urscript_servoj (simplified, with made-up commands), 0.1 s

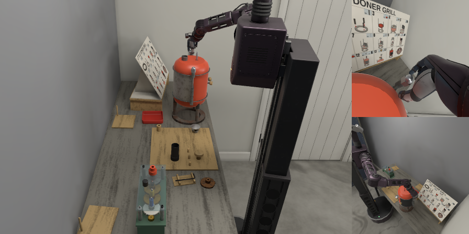R joints 84 95 -106 88 52 -50 75, 368 -612 367, 2 1 -100, 48 -88 0, 29, tips 12 11 105, 12 68 105, 6 36 62, -8 34 55, -18 33 50. Torso joints 919. Base. Camera 131 1104 983, 15 -84 -52, -98 -20 3
servoj([1.4628, 1.6585, -1.8486, 1.5377, 0.9152, -0.8740, 1.3166])
rq_move(165)
set_thumb([0.012, 0.011, 0.105])
set_index([0.012, 0.068, 0.105])
set_middle([0.006, 0.036, 0.062])
set_ring([-0.008, 0.034, 0.055])
set_little([-0.018, 0.033, 0.050])
set_torso([0.919])
set_base([0.000, 0.000, 0.0000])

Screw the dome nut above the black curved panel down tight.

servoj([1.4531, 1.6806, -1.8535, 1.5450, 0.9093, -0.7970, 1.2634])
set_index([0.013, 0.068, 0.105])
set_middle([0.006, 0.036, 0.063])
set_little([-0.018, 0.033, 0.049])
set_base([0.000, 0.000, 0.0002])
